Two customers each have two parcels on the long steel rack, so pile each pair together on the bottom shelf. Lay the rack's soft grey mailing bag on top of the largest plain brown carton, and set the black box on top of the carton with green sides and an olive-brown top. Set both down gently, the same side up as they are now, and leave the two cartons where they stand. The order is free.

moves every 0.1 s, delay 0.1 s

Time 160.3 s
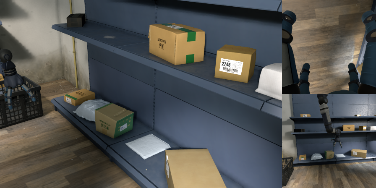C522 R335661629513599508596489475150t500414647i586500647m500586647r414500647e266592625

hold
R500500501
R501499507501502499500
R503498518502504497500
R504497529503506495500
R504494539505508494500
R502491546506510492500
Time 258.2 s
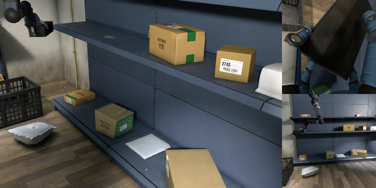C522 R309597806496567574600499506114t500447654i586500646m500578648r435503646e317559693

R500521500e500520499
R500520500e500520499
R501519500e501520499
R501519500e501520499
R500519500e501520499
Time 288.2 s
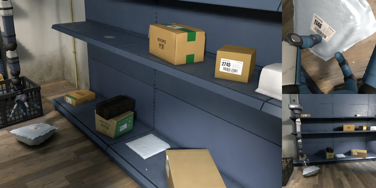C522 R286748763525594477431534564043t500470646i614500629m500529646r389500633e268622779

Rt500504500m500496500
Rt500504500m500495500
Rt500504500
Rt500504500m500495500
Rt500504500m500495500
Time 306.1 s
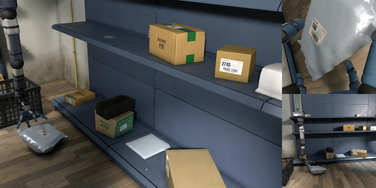C522 R301762745548570447446571546124t500430647i612500631m500570647r385500629e280652770

R489504503499499507500
R490504501499499507500
R493503500499499505500m499500500
R495502501
R498501501500500501500m500501500
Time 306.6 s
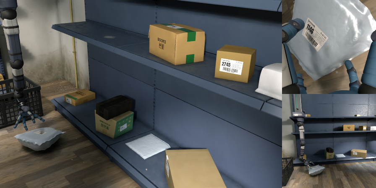C522 R296765746541574447438565543123t500430647i612500631m500569647r385500629e279652770

hold
Rm500501500
R500500500
B504494500
B512484500
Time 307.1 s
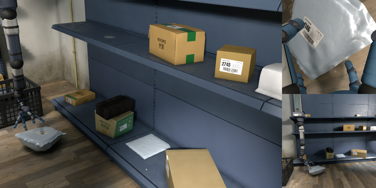C522 R295765746540574447437565543124t500430647i612500631m500570647r385500629e279652770

B518476500
B517477500
B510486500
hold
hold
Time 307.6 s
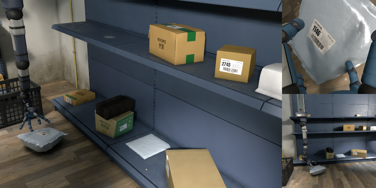C522 R308765742540575447437565543126t500430647i612500631m500572646r385500629e290652766

Rm500498500
Rm500499500
hold
hold
hold
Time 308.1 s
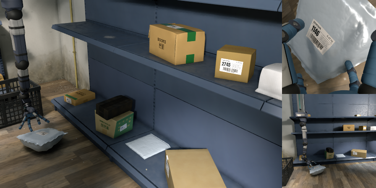C522 R306765742540574447437565543124t500430647i612500631m500570646r385500629e290652767

hold
hold
hold
R502500498
R505501495
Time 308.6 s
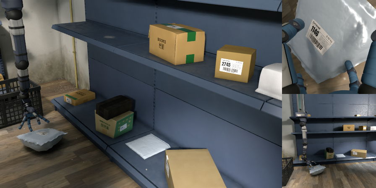C522 R306765743540574447437565543124t500430647i612500631m500570646r385500629e290652767

R507501493
R507501494
R507500494
R507500494
R507500493
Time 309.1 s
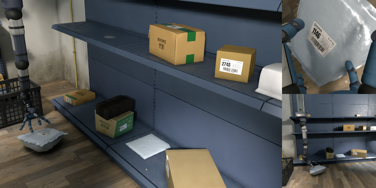C522 R309765740540575447437564543125t500430647i612500631m500571646r385500629e291652765

R507499494
R507499494
R507500494
Rm499497501
hold
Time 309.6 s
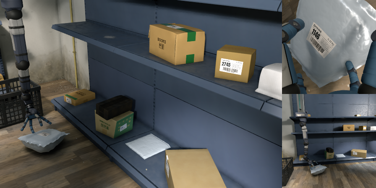C522 R312765737540575447437564543126t500430647i612500631m500572646r385500629e292652763

R501499500m499497501
Rm499497501
hold
hold
R499496503
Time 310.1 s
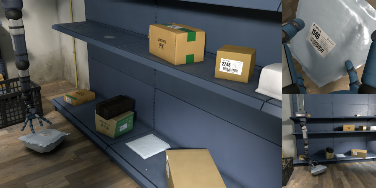C522 R312765737540575447437564543125t500430647i612500631m500571647r385500629e292652762

R497492506
R494492509502500500500
R490496515506500502500m500501500
R486501522509501504500
R484506525512501505500
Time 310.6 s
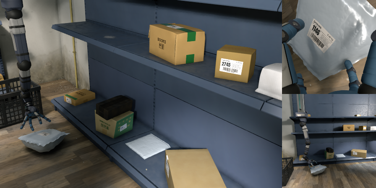C522 R309763742539577450436562546123t500430647i612500631m500569647r385500629e298651756

R483507527513501505500
R484507527513501506500
R483507527513501506500
R484507524513501505500
R490505516508500503500
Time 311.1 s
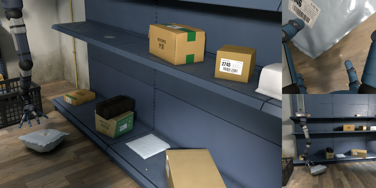C522 R300766756530590469432543559124t500430647i612500631m500570647r385500629e302650754

hold
hold
hold
hold
hold
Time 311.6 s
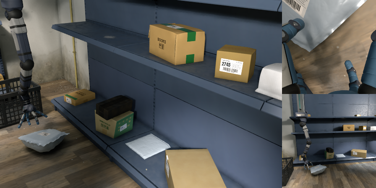C522 R297768761527593475431537562124t500430647i612500631m500570647r385500629e303650756

hold
B499493500
B498478500
B497464501
R505499492500500500500 B496459501
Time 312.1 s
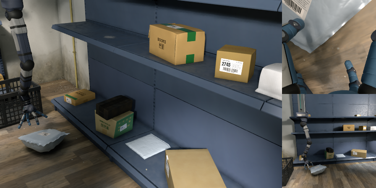C522 R299768757527593476431536562124t500430647i612500631m500570647r385500629e305650752

B497464500
B498478500
hold
hold
hold
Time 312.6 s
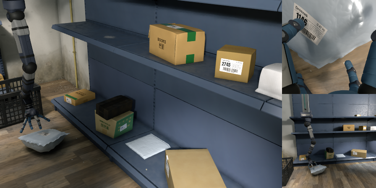C522 R307767744527593476430536562124t500430647i612500631m500570647r385500629e313650738

hold
hold
hold
hold
hold
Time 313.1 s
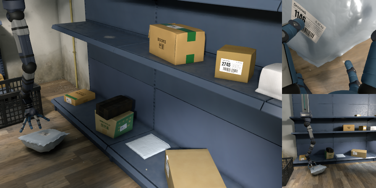C522 R306767744527593476430536562124t500430647i612500631m500570647r385500629e312650739

hold
hold
R500507500
R500515500
R500518500
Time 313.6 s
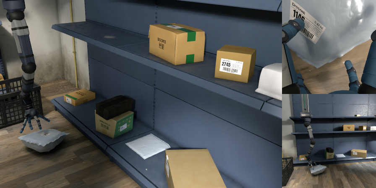C522 R307770744527593476431536562124t500430647i612500631m500570647r385500629e311650740

R500516500
R502512498
R504509496
R506505495
R506502495
